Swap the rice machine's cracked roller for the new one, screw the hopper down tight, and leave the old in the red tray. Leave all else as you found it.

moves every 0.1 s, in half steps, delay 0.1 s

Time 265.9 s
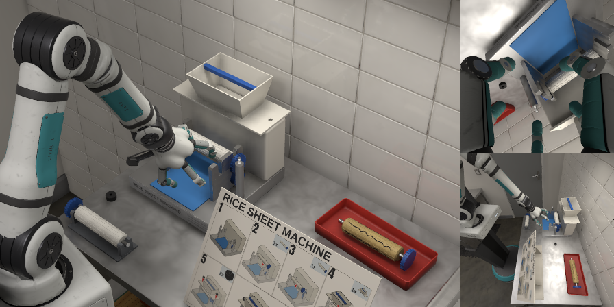C540 R461804607530584545557447562105t500439647i558481647m536549646r464549647l442481646e417667527

R387524482491474489500
R390528477489474488500
R394534472486474486500
R396540469483472486500
R397542467481468485500
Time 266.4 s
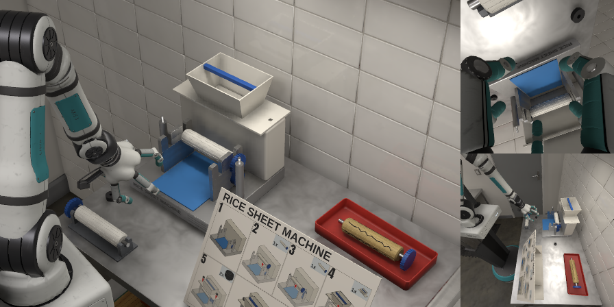C540 R434811602531585543535448578105t500439647i558481647m536549646r464549647l442481646e408667530

R401546465481468482500
R418556471483472482500
R438566480487478487500
R470562492493486493500
R494548498
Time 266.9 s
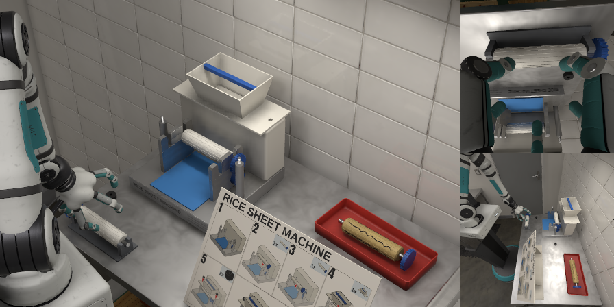C540 R410826594534586537505459591105t500439647i558481647m536549646r464549647l442481646e393675542

R503524499
R501506498
hold
hold
R501498498
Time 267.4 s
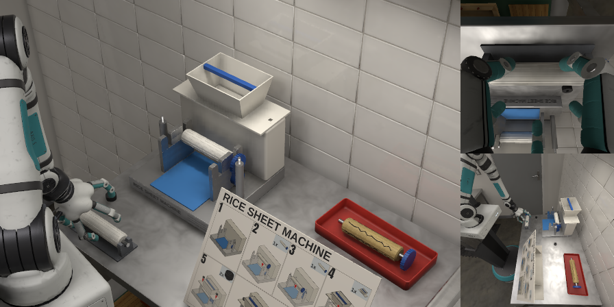C540 R409833594534586537503459591105t500439647i558481647m536549646r464549647l443481646e391680548

hold
R504498498
R504500498
R504500498
hold
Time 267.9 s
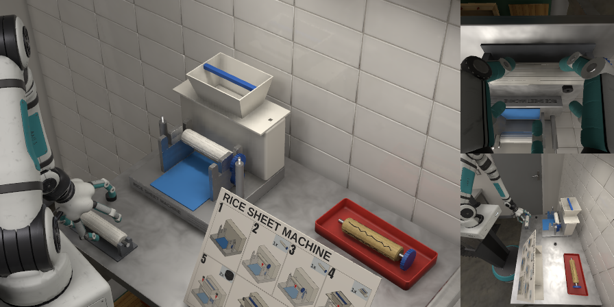C540 R409833595534586537503459591105t500439647i558481647m536549646r464549647l443481646e392680548

hold
hold
R506518506
R511540512
R514544514
R511534512
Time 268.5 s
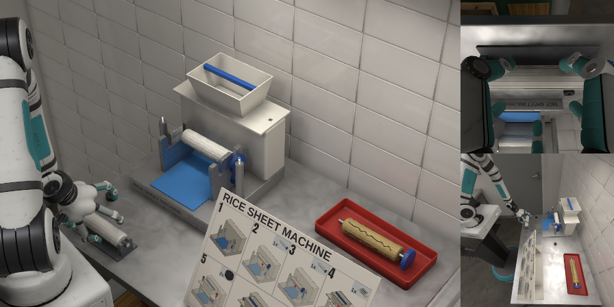C540 R411839597534586537503460591105t500439647i558481647m536549646r464549647l442481646e393686555

R506518506
R503504499
hold
hold
hold
